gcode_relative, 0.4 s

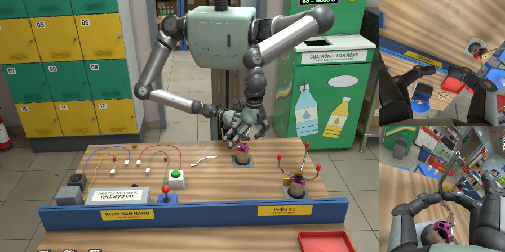R 223 198 168, 19 98 -12, 77 -7 64, 0, tips 0 -11 129, 23 77 145, 0 7 131, -23 87 141. L 543 261 300, -1 -1 -100, -63 78 0, 19, tips 0 19 129, 23 -103 129, 0 -18 130, -23 -102 130. Base. Camera 1600 449 996, -79 -33 -51, -35 93 -5

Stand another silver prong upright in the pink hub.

T1 G91 G1 X-2.0 Y-3.3 Z-9.9 A2.6 B0.2 C-1.8 S0.0
